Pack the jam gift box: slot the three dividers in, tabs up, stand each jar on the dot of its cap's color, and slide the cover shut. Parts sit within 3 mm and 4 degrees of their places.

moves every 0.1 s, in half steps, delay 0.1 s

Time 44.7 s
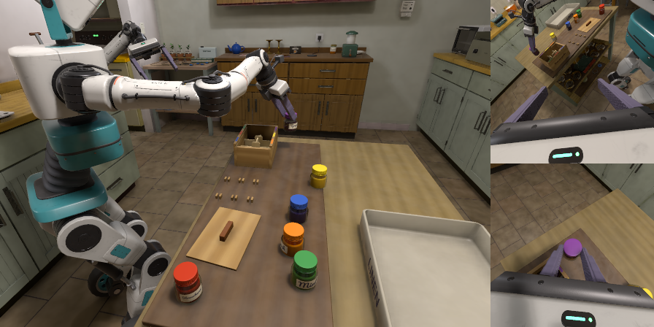C529 R538582496548582531554500416044e477539407 L406550548555565447420522444128e309551577

R416470506
R416490509
R438512507
R462524504
R483520501
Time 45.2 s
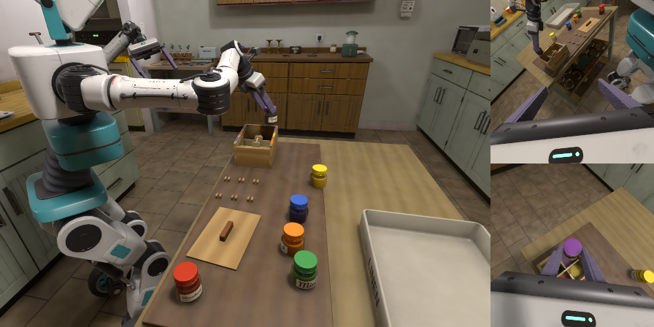C529 R518579498549582531554500416044e477537404 L406550548555565447420522444128e309551577

R493510500
hold
hold
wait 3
R500506500
R500514500
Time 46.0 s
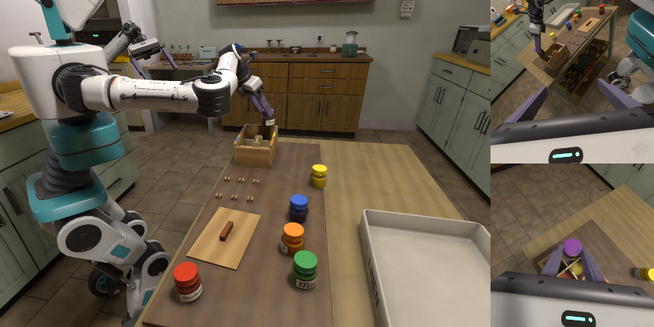C529 R517580498548582531554500416044e477538404 L406550548555565447420522444128e309551577

R499532498e499508496
R499546498e499510496
R500556500
R500562500
R500562500
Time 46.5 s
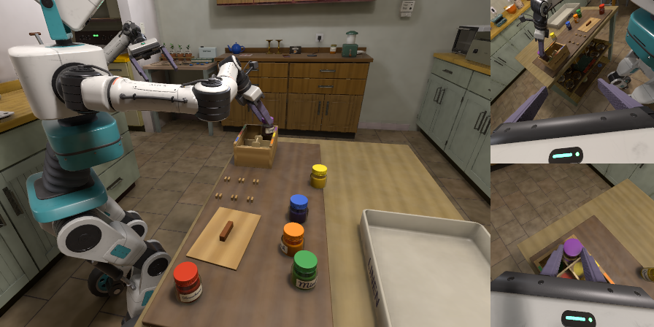C529 R517592498548582531554500416044e477542403 L406550548555565448420522444128e309551577

R500558500
R498542501
R497526500
R499510498
R500502500
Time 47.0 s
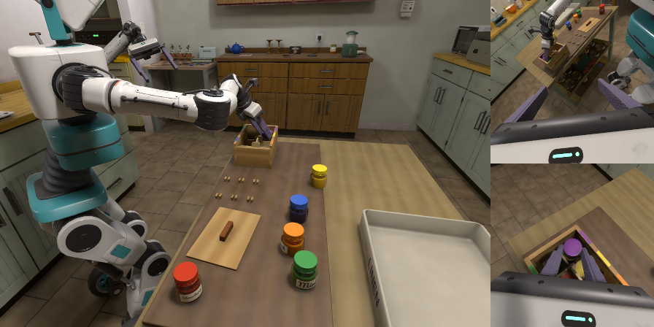C529 R517604498548582531554500416044e476547403 L406550548555565447420522444128e309551577

hold
hold
R500502500500500500510
R500502500500500500503
hold
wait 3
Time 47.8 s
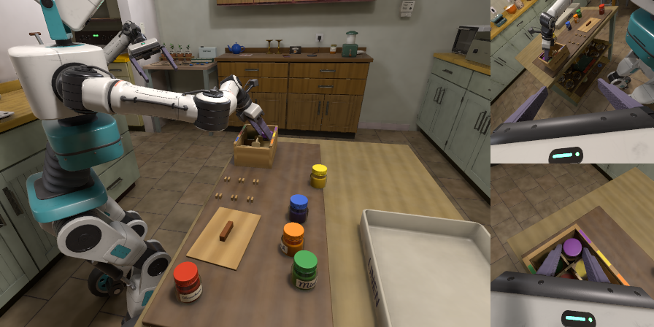C529 R517604498548582531554500416048e476547403 L406550548555565447420522444128e309551577

R500500500
hold
hold
hold
hold
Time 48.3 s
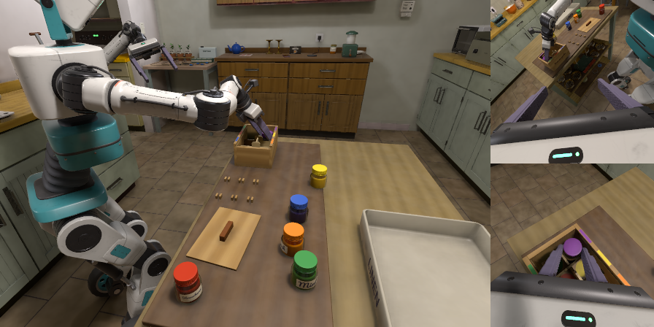C529 R517604498548582531554500416047e476547403 L406550548555565447420522444128e309551577

hold
hold
hold
hold
hold
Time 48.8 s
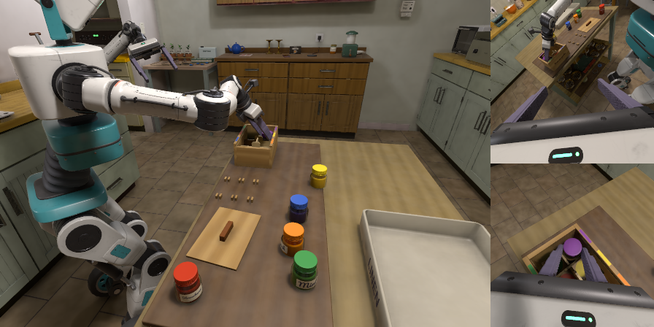C529 R517604498548582531554500416047e476547403 L406550548555565447420522444128e309551577

hold
hold
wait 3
R500486500
R500468500
R500446500
